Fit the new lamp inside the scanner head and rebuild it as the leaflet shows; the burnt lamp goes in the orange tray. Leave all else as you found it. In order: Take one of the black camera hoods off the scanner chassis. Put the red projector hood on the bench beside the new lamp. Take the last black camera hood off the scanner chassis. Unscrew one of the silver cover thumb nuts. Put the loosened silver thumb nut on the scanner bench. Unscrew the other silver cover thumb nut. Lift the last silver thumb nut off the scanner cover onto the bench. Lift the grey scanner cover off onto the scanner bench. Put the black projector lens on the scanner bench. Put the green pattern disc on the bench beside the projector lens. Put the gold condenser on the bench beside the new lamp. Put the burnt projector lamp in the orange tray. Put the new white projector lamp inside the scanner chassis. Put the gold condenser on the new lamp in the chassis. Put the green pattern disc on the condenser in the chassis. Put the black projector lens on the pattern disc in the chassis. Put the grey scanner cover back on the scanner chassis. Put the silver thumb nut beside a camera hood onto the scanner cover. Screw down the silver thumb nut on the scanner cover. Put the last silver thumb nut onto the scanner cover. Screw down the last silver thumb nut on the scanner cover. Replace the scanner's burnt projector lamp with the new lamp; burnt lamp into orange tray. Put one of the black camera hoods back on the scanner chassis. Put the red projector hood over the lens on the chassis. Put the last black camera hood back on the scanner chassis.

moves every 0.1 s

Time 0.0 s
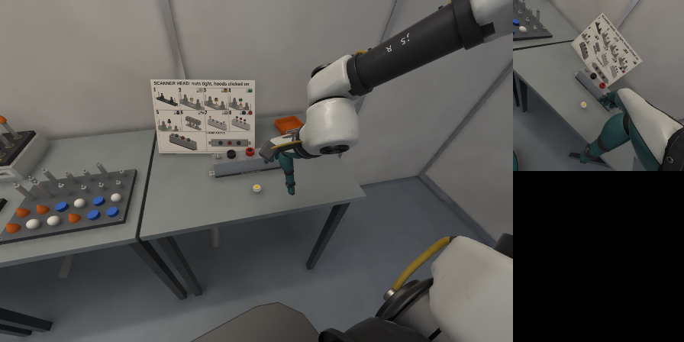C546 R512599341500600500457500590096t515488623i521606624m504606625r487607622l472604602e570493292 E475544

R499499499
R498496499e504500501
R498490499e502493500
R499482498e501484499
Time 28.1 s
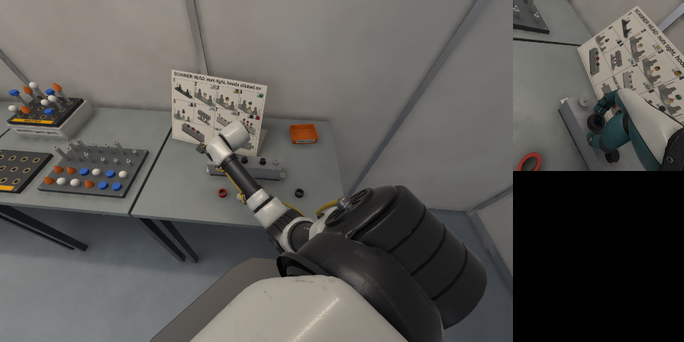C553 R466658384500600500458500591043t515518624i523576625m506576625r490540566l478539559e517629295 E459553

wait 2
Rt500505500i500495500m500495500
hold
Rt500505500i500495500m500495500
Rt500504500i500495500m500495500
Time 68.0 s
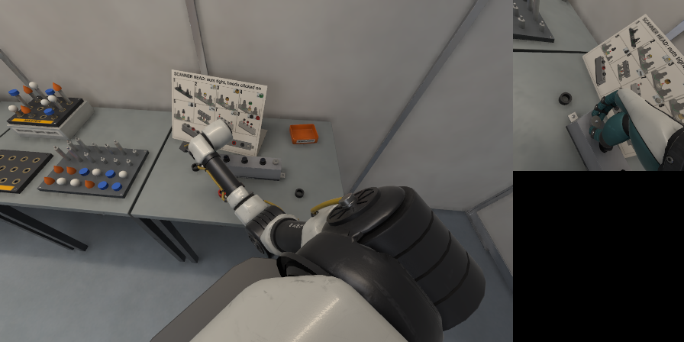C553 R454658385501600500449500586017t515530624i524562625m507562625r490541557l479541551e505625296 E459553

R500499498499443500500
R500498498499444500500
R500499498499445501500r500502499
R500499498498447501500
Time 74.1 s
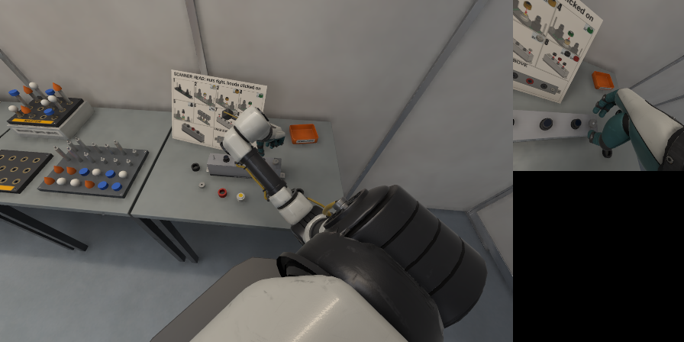C553 R507641378499600500560500580034t515522624i524571626m506571626r490540566l479539559e533628298 E459553

R526536504500534499500
R514538502500527499500
R506533500500517499500
R501521500500508500500
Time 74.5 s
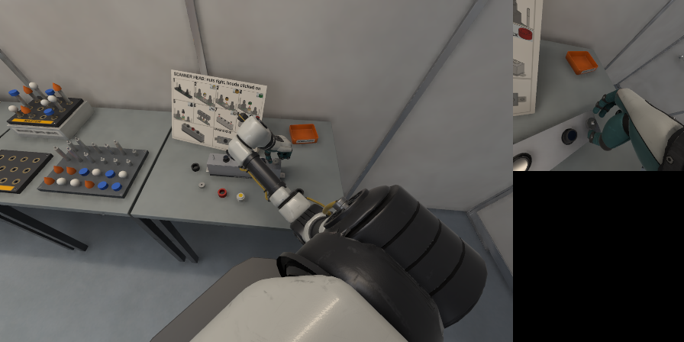C553 R514656379500600500586500552034t515522624i524571626m506571626r490540566l479539559e532628298 E459553

R500509499
R500502499
hold
hold
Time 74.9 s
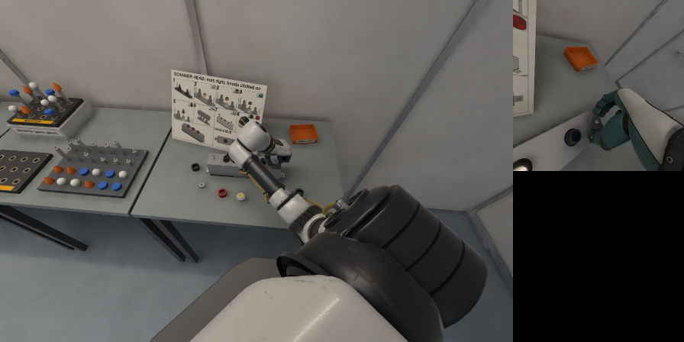C553 R514659379500600500587500550034t515522624i524571626m506571626r490540566l479539559e531628298 E459553

hold
Rt500506500i500494500m500494500
hold
Rt500505500i500493500m500494500
Rt500504500i500493500m500494500
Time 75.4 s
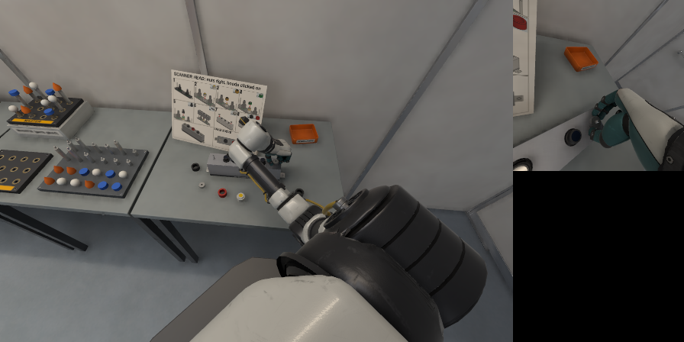C553 R514659379500600500587500550022t515527624i524564626m506565626r490540566l479539559e531628298 E459553

Rt500499500i500494500m500494500
Ri499498500m500494500
Rt500506499i499495499m500498499
Rt501516496i498492497m500495497r500500497l500500498
Rt502523493i498488495m500491494l501500497
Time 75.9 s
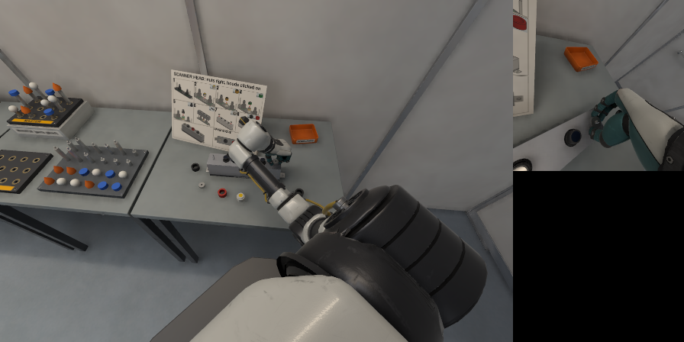C553 R514659379499600500587500550017t515529624i524561626m506561626r490540565l478539558e531628298 E459553

Rt502520494r500500497
R499498499500496499500m500491496r500500497l501501497
R499497499500489499500t502515496i498490497m500493497r500500497
R499498499500475500500r500500497l500500498
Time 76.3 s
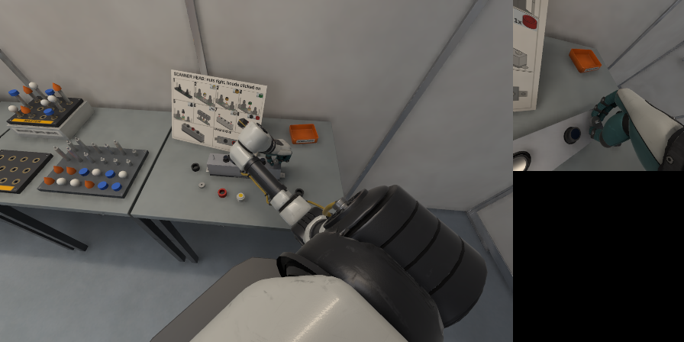C553 R514659379500600500581500559017t515529624i524561626m506561625r490540561l479540555e533628297 E459553

R499498499500459501500r500500497l500500498
R499498499500448500500l500500498
R499498499500444500500r500501497l500501498
R499498499500443500500t502518494i498489496m499492496
